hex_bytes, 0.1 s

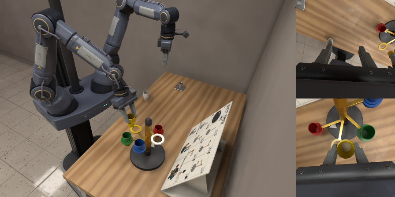R -67 625 659, 28 93 -24, -66 0 -75, 39. L 101 458 919, 0 100 1, -18 1 -98, 64. Base. Camera 816, 1 61 79, 100 -2 0

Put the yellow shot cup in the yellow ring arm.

7D77A6861800800800B668057FC8028008008006AD800800800
